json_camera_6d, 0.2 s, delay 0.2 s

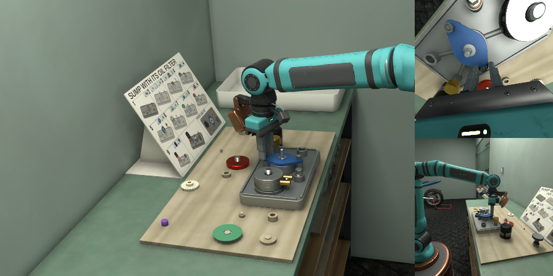R 164 42 1577, 10 91 41, -67 36 -65, 23. Camera 788, -10 -91 -41
{"arm": {"position": [0.164, 0.042, 1.577], "rotation": [0.737, 0.209, -0.643, -0.669, 0.364, -0.648], "gripper": 0.023}}

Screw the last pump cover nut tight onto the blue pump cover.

{"arm": {"position": [0.164, 0.042, 1.577], "rotation": [0.944, -0.216, 0.250, 0.315, 0.363, -0.877], "gripper": 0.023}}
